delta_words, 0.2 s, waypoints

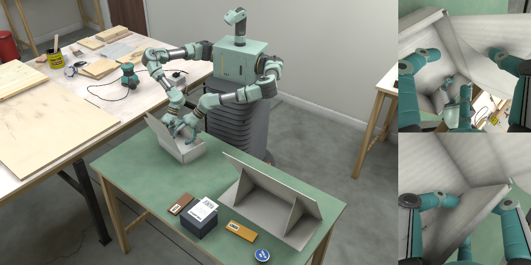R -251 1219 1499, -36 79 -50, -90 -15 42, 7, tips 0 -17 131, 4 7 130, -7 5 129. L -149 1104 1376, -64 75 -16, -46 -54 -71, 80, tips 0 48 147, 42 -24 147, -42 -24 147. Base. Camera 1236, -3 62 79, 100 4 0

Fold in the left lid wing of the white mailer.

R left 1 down 16 away 2 tipaway 1 close 2t500518487i483486481m521487482 L right 26 away 16 tipaway 2 cw 2 tipright 2 open 3t500504500i500500500m500500500 B500500500
